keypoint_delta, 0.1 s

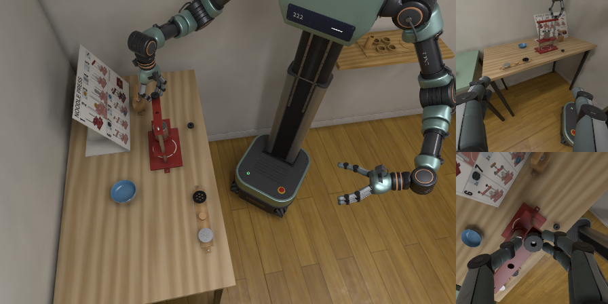R -245 880 822, 0 100 0, 63 0 78, 31, tips 0 -25 145, 12 24 147, -12 24 147. L 436 897 467, -89 41 17, 24 11 97, 126, tips 0 75 145, 12 -74 147, -12 -74 147. Base. Camera 1152, 4 84 54, 100 -5 0

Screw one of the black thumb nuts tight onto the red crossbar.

R500500500505500508495500492t500504500i500496500m500494499 L500500500500500500500500500 B500500500
